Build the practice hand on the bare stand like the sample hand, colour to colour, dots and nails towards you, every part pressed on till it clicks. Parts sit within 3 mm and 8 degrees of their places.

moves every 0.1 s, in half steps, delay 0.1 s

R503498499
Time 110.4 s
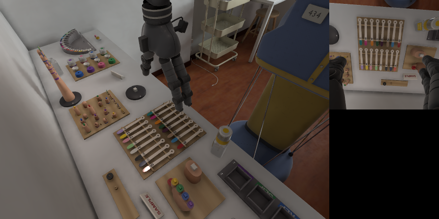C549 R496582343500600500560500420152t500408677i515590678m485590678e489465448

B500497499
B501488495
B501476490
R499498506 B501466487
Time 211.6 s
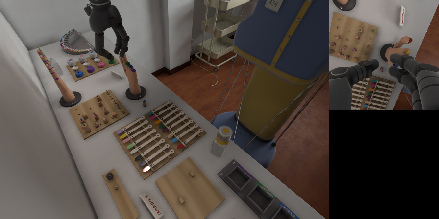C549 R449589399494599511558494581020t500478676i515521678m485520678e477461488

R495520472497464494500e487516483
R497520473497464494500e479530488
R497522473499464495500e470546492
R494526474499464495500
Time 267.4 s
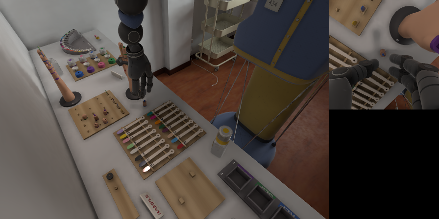C549 R473628385500600504531496595020t500478677i515520678m485520678e464484473

R503518499e484542516
hold
hold
R503496499
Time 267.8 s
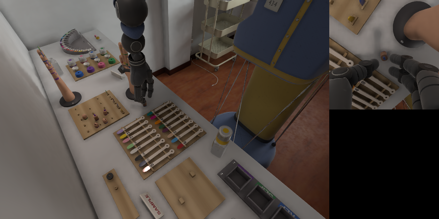C549 R473634385500600503528497596020t500478677i515520678m485520678e460492474

R502500501500498500500
R502506501500488500500e492526507
R504516500501482503500e485542510
R504524500501486503500e486542504
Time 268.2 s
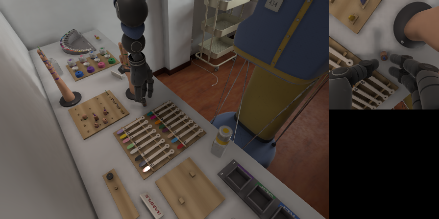C549 R473635385500600503525497597020t500478677i515520678m485520678e460494474

R504528500e490532497
R503520499
R503512499
R503504499
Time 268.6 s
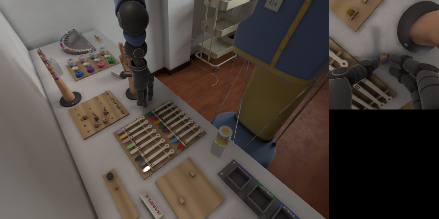C549 R473641385499600503519497598020t500478677i515520678m485520678e458500474

hold
Rt500505500i500497501m500495500
Ri500496501m500494500
Rt500506500i500495500m500494500
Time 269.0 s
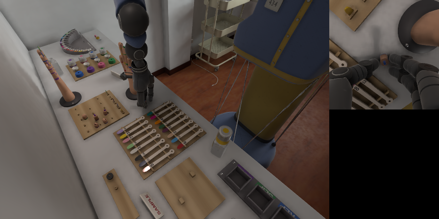C549 R473642385499600503519497598018t500479677i515519678m485520678e458501474

Rt500506500i500494500m500494500
Rt500501500i500498500m500494500
Ri500499499m500494499
Rt500508497i500493497m500495498
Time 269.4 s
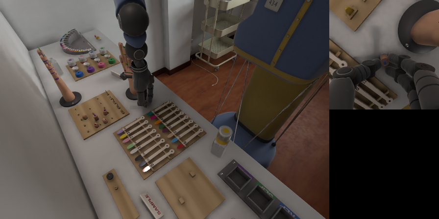C549 R473641385499600503519497598008t500484677i515517679m485512679e458501474

Rt500521490i500483493m500487493
Rt500532483i500474488m500480489
Rt500532481i500469485m500480489
Rt500529483i500467484m500486492
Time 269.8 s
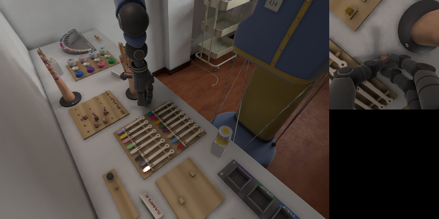C549 R473642385499600503519497598000t500489675i515518679m485500673e458501474

Ri500466484
R503496499m500488493
R503486499
R503472499500502500500
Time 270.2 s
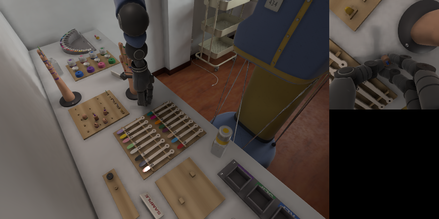C549 R473641385499600503519497598000t500490675i515518679m485499672e458501474

R502452501500504500500
R502434501500508500500
R499414502502514501500e517452519
R497400505504518500500e521442519
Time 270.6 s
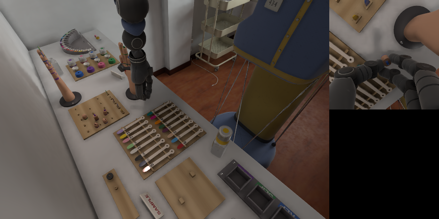C549 R473630385499600503523497597000t500490675i515518679m485499672e459496477

R496390507504524500500e523444525
R494392510503528499500e522450529
R490402513504532500500e522454526
R488414514504536500500t500527484i500465483e518464520
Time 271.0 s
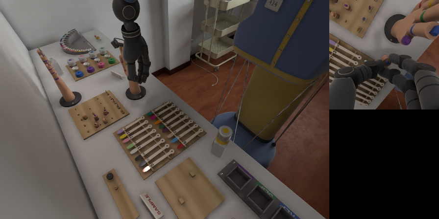C549 R471607387499600505541496591000t500490675i515518679m485499672e464483483

R489430515505536499500e519464515
R488440516505536499500e527450509
R487452518505536499500e524458510
R487460518504536500500
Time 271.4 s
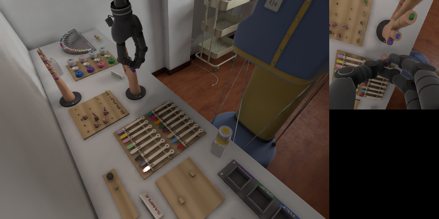C549 R468593391502600508564493576000t500490675i515518679m485499672e470473487

R487468518504536500500
R486476517505536499500e510484510
R486480520504538498500e518472506
R487484518504536500500e510484510
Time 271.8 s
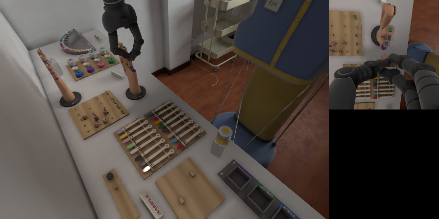C549 R465587395505599510583490555000t500490675i515518679m485499672e473469490

R488488516504536500500e499504513
R488496516504536498500e494514515
R487500518504538498500e492518518
R488504516504538498500e492520518
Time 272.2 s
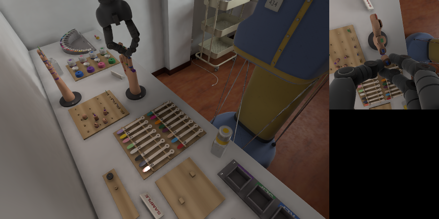C549 R462585399510599510595488530000t500490675i515518679m485499672e474467493

R493508512504536498500
R496508507503532499500
R499504502501518498500t500527485i500465482
R502500501
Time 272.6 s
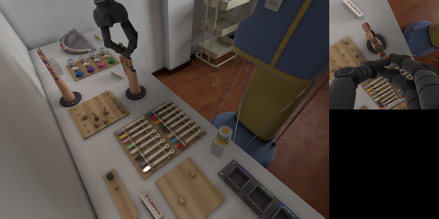C549 R459587402514599509599486504000t500490675i515518679m485499672e472471496

R503498499500500500500
hold
hold
R503500499500496500500
R503502499501492498500
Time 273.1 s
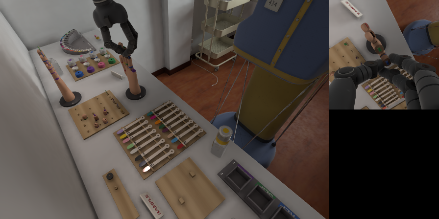C549 R459588402514599509599485504000t500490675i515518679m485499672e472472496

R504502498
R504504498502496501500
R503506499500490500500t500526486i500464481
R504508500500488500500
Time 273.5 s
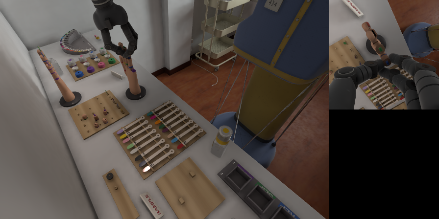C549 R460589402514598511598485509000t500490675i515518679m485499672e472472495

R502512501500506500500
R502516501500522500500
R502518501500504500500e495510501
R504518500500482500500
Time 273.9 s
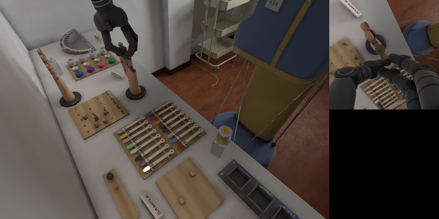C549 R459591402515598510599484504000t500490675i515518679m485498672e471473495

R507516500500488500500t500529482i500468485
R503518502500506500500
hold
hold
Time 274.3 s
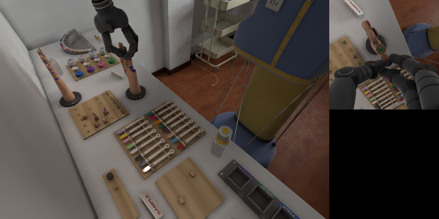C549 R459591402515598511598484508000t500491674i515519678m485499672e471473493

hold
R503506502t500521489i500474491m500490495
R503500499t500507497i500491498m500497499
R507500500t500499500i500501500m500501500
R509496501t500498500i500502500m500502500
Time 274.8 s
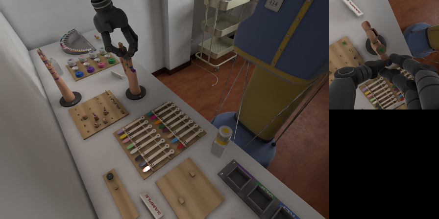C549 R459591402515598511598484508000t500490674i515520679m485499673e471473493

R509484501499502502500t500498500i500503500m500503500
R507468500t500497499i500503499m500504500
R504454500500504500500t500495500m500513503e513478505
R501448498500510500500t500494501i500499499m500515504e521462496
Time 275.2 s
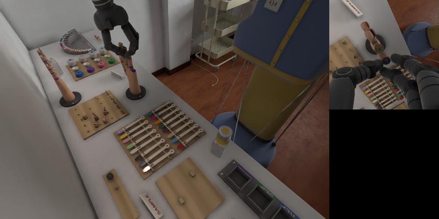C549 R460588402515598510598484507003t500487674i515523679m485502673e472472495

R497460494503522499500t500494502i500497500m500513504e520462486
R491476488504532500500i500496500m500508503e507482483
R485490482505536499500t500498501e494504483
R482500480505536499500t500499501m500502501e488516481
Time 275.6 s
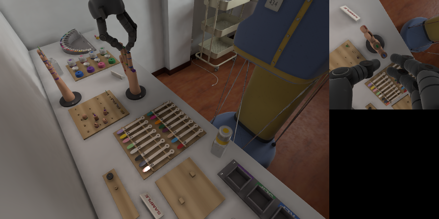C549 R459580400516598509598484492017t500480676i515521678m485517677e476464493

R480508479504536500500e485522482
R480510479503536499500m500501500e482524483
R479514476504536498500m500501500
R477520475504536498500
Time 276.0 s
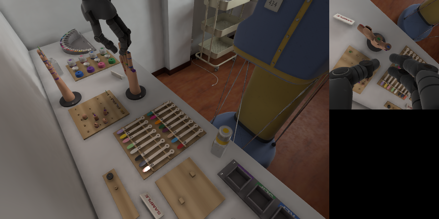C549 R454581396520598508592484465018t500479677i515520678m485519678e473468489

R477524473503536499500
R476524474503536499500
R476526474503536499500
R477528473501536498500
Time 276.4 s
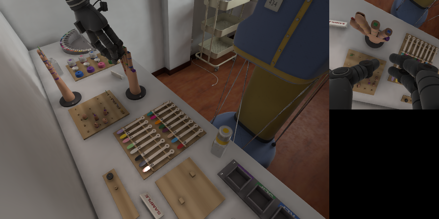C549 R448587390524597505579483441018t500479677i515520678m485519678e469474485

R475530472502538497500e480540486
R476532474502538497500e482538487
R474534473501538498500
R474534473501536498500
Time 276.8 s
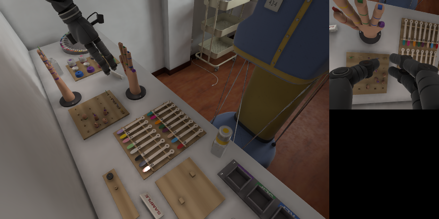C549 R442594384527596499558483421018t500479677i515520678m485519678e465482482

R476536474500536496500
R475536472499538497500
R474536473501538498500
R476538474501538498500
